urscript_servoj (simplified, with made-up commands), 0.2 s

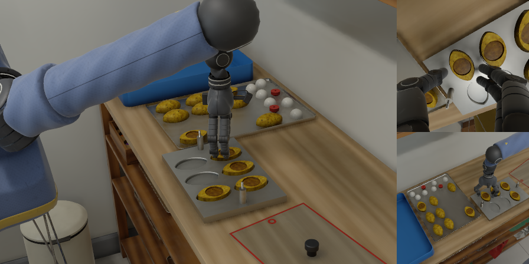R joints 125 41 -124 125 -68 16 -61, 630 -221 59, 0 0 -100, -64 -77 0, 66, tips 0 -45 177, 15 44 179, -15 43 178. Torso joints 536. Base. Camera -161 -1623 958, 40 79 -47, 87 -48 -6
servoj([2.1872, 0.7234, -2.1622, 2.1792, -1.1869, 0.2715, -1.0695])
rq_move(145)
set_thumb([0.000, -0.045, 0.177])
set_index([0.015, 0.044, 0.179])
set_middle([-0.015, 0.043, 0.178])
set_torso([0.536])
set_base([0.000, 0.000, 0.0000])

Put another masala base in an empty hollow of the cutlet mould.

servoj([2.2274, 0.6977, -2.1357, 2.1770, -1.1986, 0.3293, -1.0949])
rq_move(144)
set_base([0.000, 0.000, -0.0002])
